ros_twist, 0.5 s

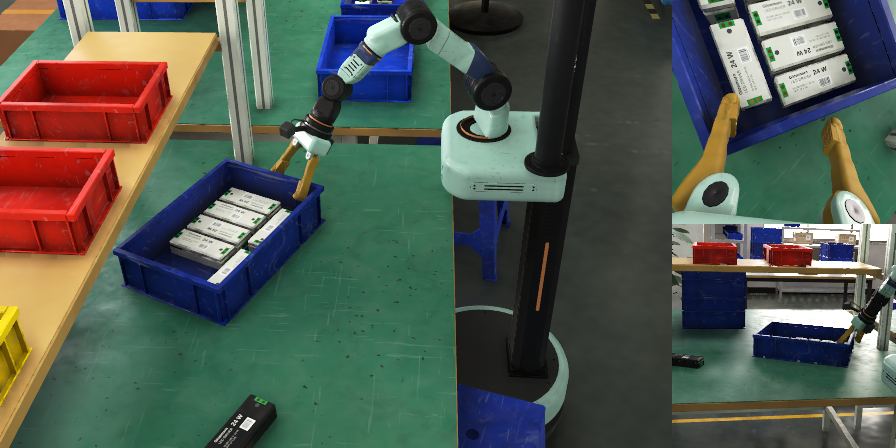R 469 149 81, 45 30 -84, 55 -84 -1, 100. Camera 190 1581 1038, 10 -80 -59, -99 -10 -3

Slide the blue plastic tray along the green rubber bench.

twist: {linear: {x: 0.003, y: 0.084, z: -0.001}, angular: {x: 0.03, y: -0.04, z: 0.30}}
gripper: {position: 0.100}
